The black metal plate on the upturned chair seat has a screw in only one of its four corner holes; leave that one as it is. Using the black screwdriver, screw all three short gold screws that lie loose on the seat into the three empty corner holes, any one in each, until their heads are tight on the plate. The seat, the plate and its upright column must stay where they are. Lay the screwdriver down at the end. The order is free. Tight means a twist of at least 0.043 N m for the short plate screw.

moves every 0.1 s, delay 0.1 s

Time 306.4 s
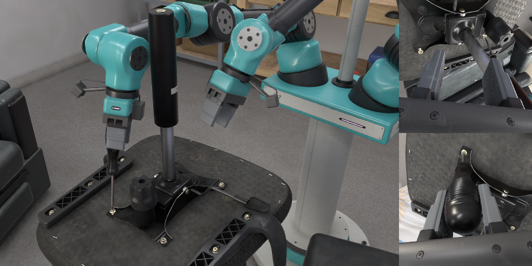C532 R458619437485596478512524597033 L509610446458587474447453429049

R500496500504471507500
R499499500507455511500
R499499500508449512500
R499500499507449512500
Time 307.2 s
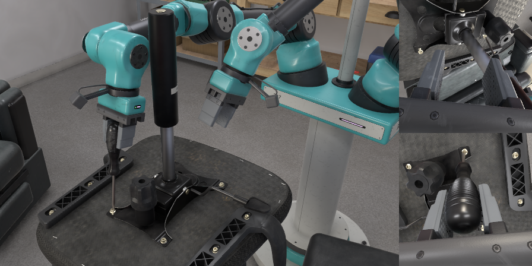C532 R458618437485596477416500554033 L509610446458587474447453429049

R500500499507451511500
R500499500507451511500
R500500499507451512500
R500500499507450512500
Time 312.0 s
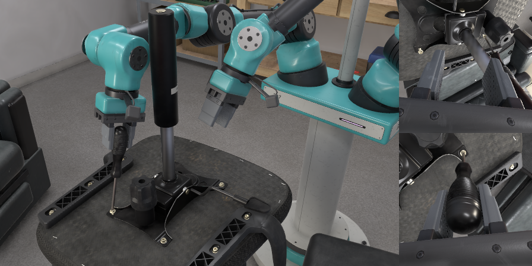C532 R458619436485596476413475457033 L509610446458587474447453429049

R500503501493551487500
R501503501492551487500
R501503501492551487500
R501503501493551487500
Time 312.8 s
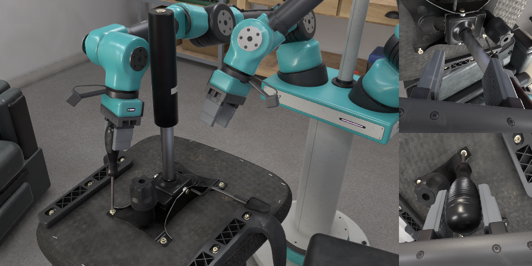C532 R458619437484596478452512587033 L509610446458587474447453429049

R502502499492548488500
R501499500494531492500
R501496500498508497500
R500496500502481504500
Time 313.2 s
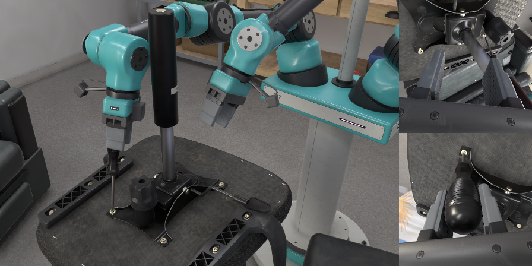C532 R458619437485596478516524596033 L509610446458587474447453429049

R500498500506459509500
R499499500508449512500
R499500500508448513500
R499499500507449512500
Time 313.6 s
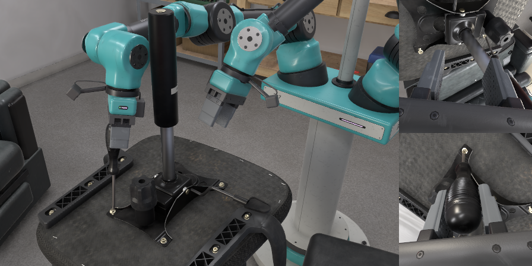C532 R458618437485596478467516593033 L509610446458587474447453429049

R499499499507451511500
R499500499507450512500
R500499499507451512500
R500499499507451512500
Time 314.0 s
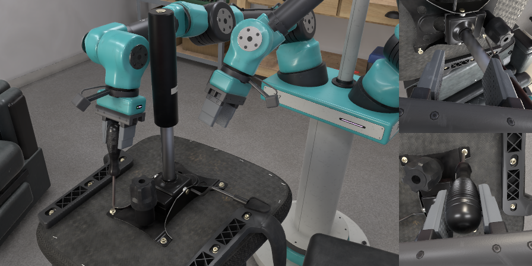C532 R458618437485596477410496544033 L509610446458587474447453429049

R500500499507450512500
R500500500507451511500
R500500500508451511500
R501499499508450512500
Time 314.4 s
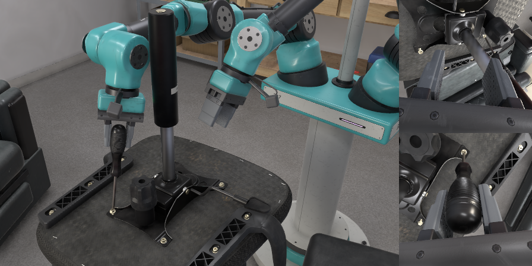C532 R458618436485596476406478472033 L509610446458587474447453429049

R501501499506460509500
R500504499503480505500
R499506499499504499500
R499503501496528493500
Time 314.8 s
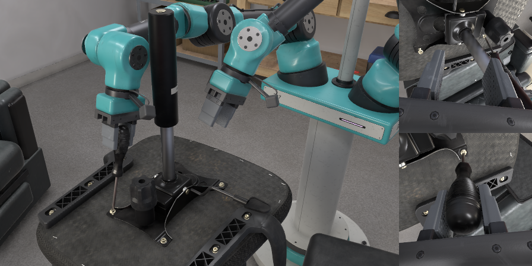C532 R458619436485596476439472426033 L509610446458587474447453429049

R499503501494544489500
R500503501493549488500
R500503501493550488500
R500503501493551487500
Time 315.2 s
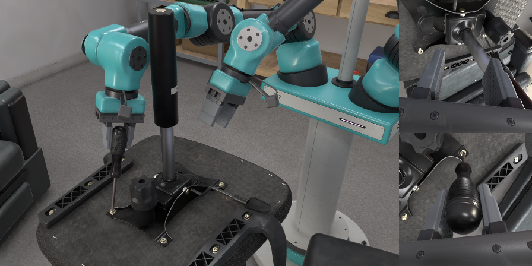C532 R458619436485596476407478471033 L509610446458587474447453429049

R501503500493550488500
R501503500493550488500
R501503501493550487500
R501503501492550487500
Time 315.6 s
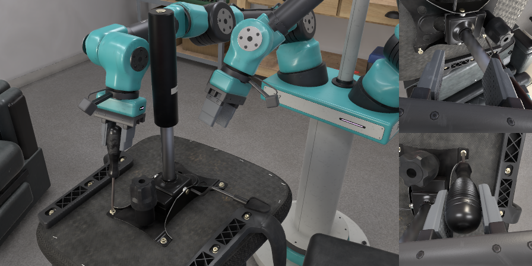C532 R458619436484596477411495545033 L509610446458587474447453429049

R501503500492551487500
R502503500492552487500
R502503499492553487500
R502502499492551487500
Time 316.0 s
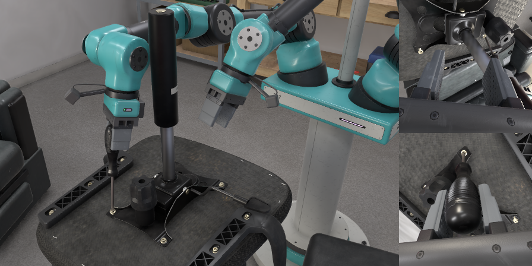C532 R458619437484596478466516593033 L509610446458587474447453429049

R501500500494534491500
R501497501497513496500
R501496500502486503500
R500497500505462509500
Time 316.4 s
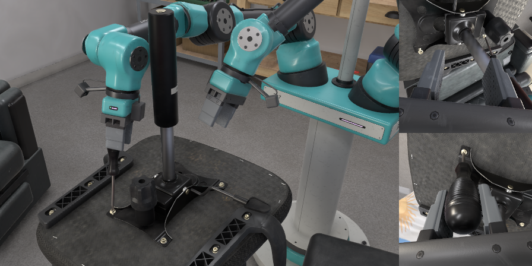C532 R458619437486596478517524596033 L509610446458587474447453429049

R499499500507451511500
R499499500508449512500
R499500499508449513500
R499499499507449512500
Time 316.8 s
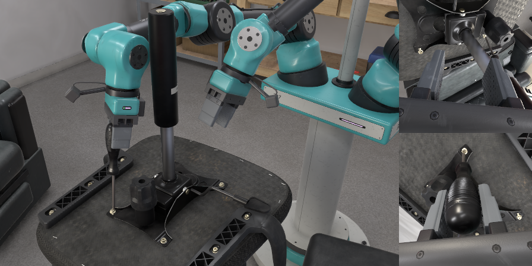C532 R458618437485596478452513587033 L509610446458587474447453429049

R499499499507450511500
R500500499507450512500
R500500500507451512500
R500499500507451512500
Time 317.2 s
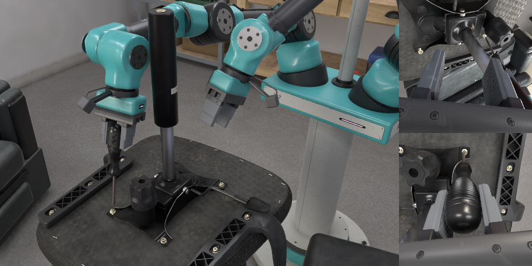C532 R458618437485596477405492530033 L509610446458587474447453429049

R500499499507450511500
R500499499507450511500
R500501499508451512500
R500501499506457511500
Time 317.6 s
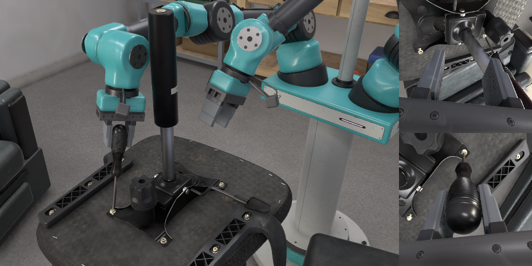C532 R458618436486596476413476458033 L509610446458587474447453429049

R500503499503475506500
R499504499
R500504499501499500500
hold
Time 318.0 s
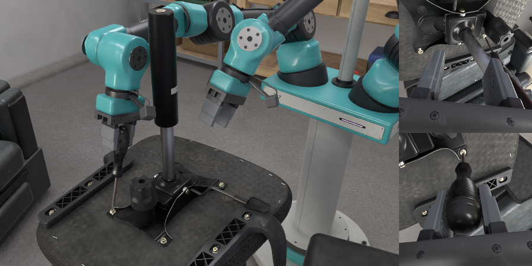C532 R458619436485596475439472426033 L509610446458587474447453429049

hold
R500503500497521495500
R499503501494541490500
R499503501493549488500
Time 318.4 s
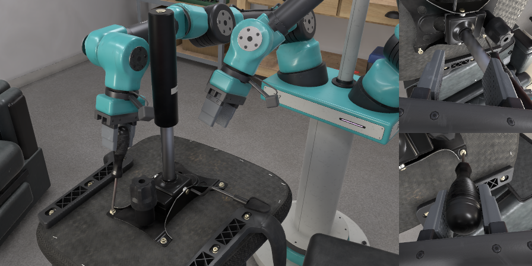C532 R458619436485596476430472434033 L509610446458587474447453429049

R500503501493551488500
R501503500493551488500
R500503501492551487500
R500503501492550487500
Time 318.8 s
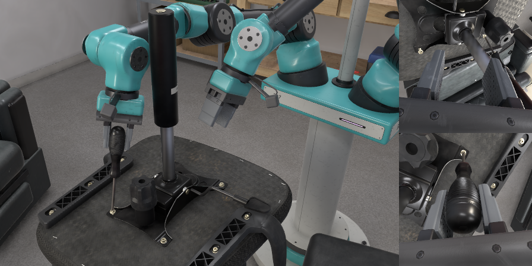C532 R458619436484596477401484501033 L509610446458587474447453429049

R501503501493550487500
R502503500493551488500
R502503500492552487500
R501503500492552487500
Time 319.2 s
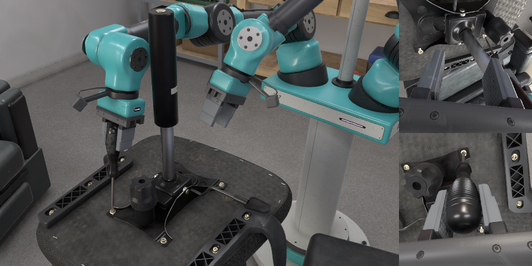C532 R458619437484596478427504568033 L509610446458587474447453429049

R501503500492553487500
R502503499492552487500
R502501499493543489500
R501498500496523494500
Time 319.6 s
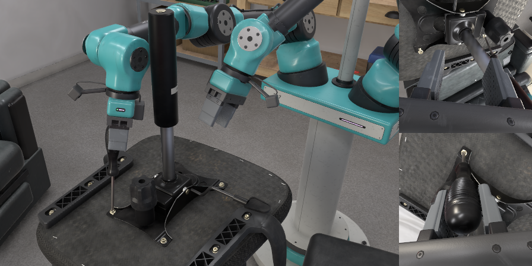C532 R458619437485596479497521598033 L509610446458587474447453429049

R501496501499497500500
R500496501503471506500
R499498500507455511500
R499500499508450512500
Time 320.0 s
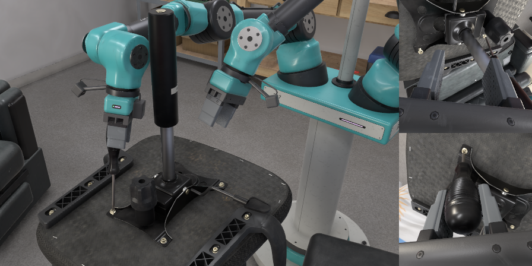C532 R458618437486596477496522597033 L509610446458587474447453429049

R499499499507449512500
R499500500507449512500
R500499500507450512500
R500499499507452512500
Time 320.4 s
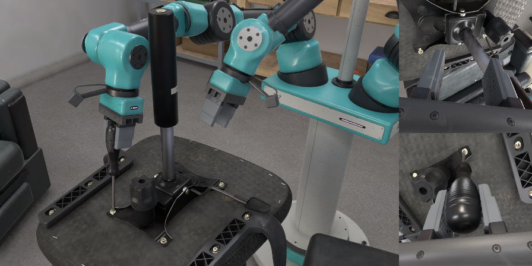C532 R458618437485596477427505568033 L509610446458587474447453429049

R500499499507450512500
R500500499508450512500
R499500499508450512500
R500500499507450511500
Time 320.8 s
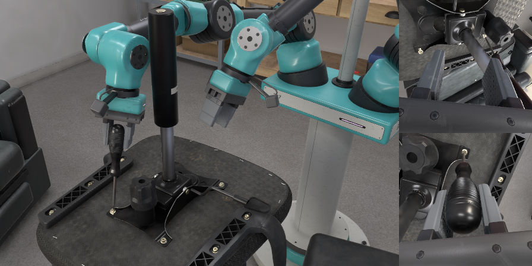C532 R458618437485596477401485501033 L509610446458587474447453429049

R500500499507451511500
R501500499507453511500
R501502499505467508500
R499504499
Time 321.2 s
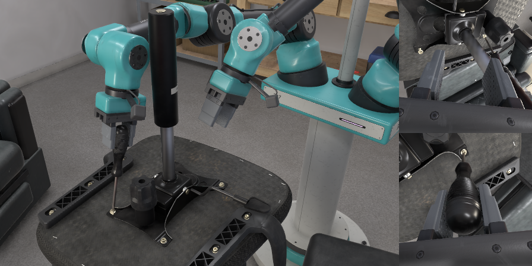C532 R458618436485596476430473434033 L509610446458587474447453429049

R499505499498514497500
R500503500495537491500
R499503501493547488500
R500503501492550488500
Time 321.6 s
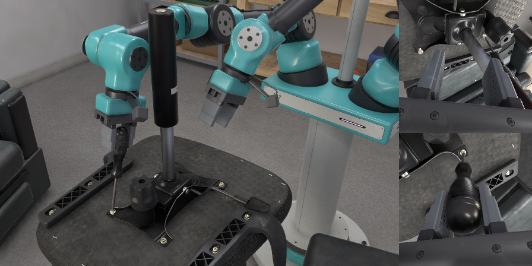C532 R458619436485596476421474445033 L509610446458587474447453429049

R500503501492551488500
R500503501493550488500
R500503501493549487500
R501503501493550487500
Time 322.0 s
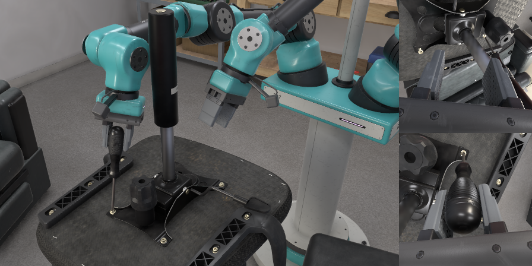C532 R458619436484596477402488516033 L509610446458587474447453429049

R501503501492550487500
R502503500492551487500
R502503500492552487500
R502503499492553487500
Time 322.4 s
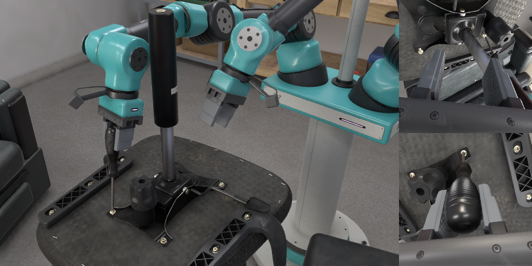C532 R458619437484596477438508578033 L509610446458587474447453429049

R501503499492552487500
R501501499492546488500
R502499500495527493500
R501496500499502499500
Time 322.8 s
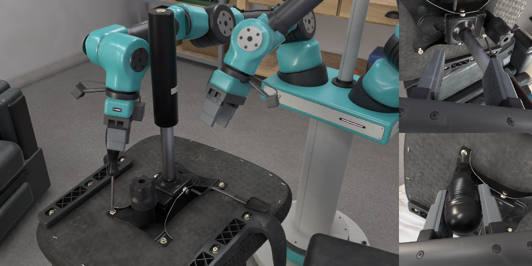C532 R458619437485597479510523597033 L509610446458587474447453429049

R500496500503476505500
R499498501506457510500
R499499500507450512500
R499499499508448512500
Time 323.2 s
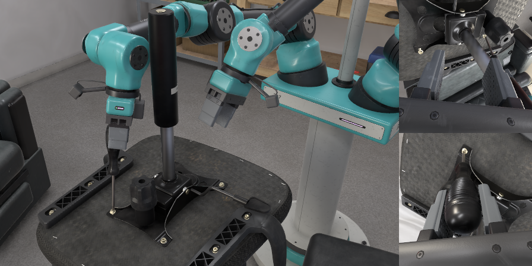C532 R458619437485596478482520596033 L509610446458587474447453429049

R499500499508449512500
R500499500507450512500
R500499500507450512500
R499499499507451512500
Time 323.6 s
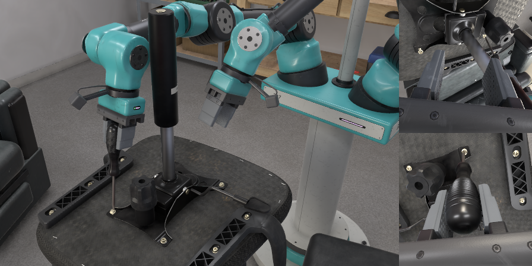C532 R458618437485596477418500557033 L509610446458587474447453429049

R500500499507450512500
R500500499507451511500
R500499499508450511500
R500500499507451512500
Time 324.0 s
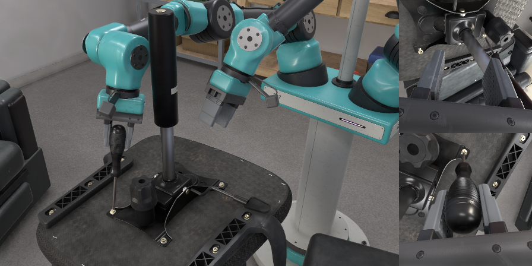C532 R458618436485596476403481486033 L509610446458587474447453429049

R501500499507450512500
R500501500505463509500
R500505499503483504500
R499504499
